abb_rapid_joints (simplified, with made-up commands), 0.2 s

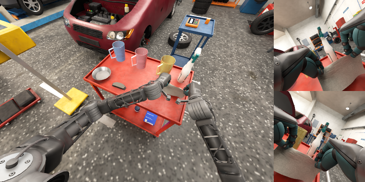R joints 39 29 -44 108 3 -65 55, 650 -104 953, 48 13 -87, 88 -3 48, 0, tips 15 34 125, 24 47 125, 6 51 125, -10 41 62. L joints 43 20 -49 101 0 -64 56, 653 23 949, 47 -17 -86, -87 3 -49, 0, tips 17 -40 124, 24 -52 125, 6 -51 125, -10 -41 62. Torso joints 293. Camera 222 32 1444, 48 24 -84, 45 -89 0
T_ROB_R: MoveAbsJ [39.2,29.0,-44.0,107.6,3.3,-65.1,55.2], v10, fine, tool0;
T_ROB_R: g_MoveTo 0.4;
T_ROB_R: Set_thumb [15.5,33.8,124.8];
T_ROB_R: Set_index [24.0,47.4,124.8];
T_ROB_R: Set_middle [6.4,51.0,125.3];
T_ROB_R: Set_ring [-9.9,40.9,62.2];
T_ROB_L: MoveAbsJ [42.5,19.9,-49.1,101.3,-0.3,-64.3,55.9], v10, fine, tool0;
T_ROB_L: g_MoveTo 0.0;
T_ROB_L: Set_thumb [17.2,-40.1,124.4];
T_ROB_L: Set_index [23.9,-51.5,125.1];
T_ROB_L: Set_middle [6.4,-51.2,125.0];
T_ROB_L: Set_ring [-10.1,-40.6,62.5];
Set_torso [293.2];

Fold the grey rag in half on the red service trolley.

T_ROB_R: MoveAbsJ [37.4,30.3,-44.7,109.3,-3.0,-61.3,58.6], v40, fine, tool0;
T_ROB_R: g_MoveTo 0.0;
T_ROB_R: Set_thumb [14.9,38.5,123.6];
T_ROB_R: Set_index [23.2,45.3,124.4];
T_ROB_R: Set_middle [6.2,49.3,123.7];
T_ROB_R: Set_ring [-9.9,40.9,61.4];
T_ROB_L: MoveAbsJ [40.4,20.7,-49.6,103.1,-7.1,-60.6,58.9], v50, fine, tool0;
T_ROB_L: Set_thumb [15.3,-41.9,123.8];
T_ROB_L: Set_index [22.9,-49.7,124.6];
T_ROB_L: Set_middle [6.6,-51.1,124.5];
T_ROB_L: Set_ring [-10.1,-40.6,61.7];
Set_torso [294.2];
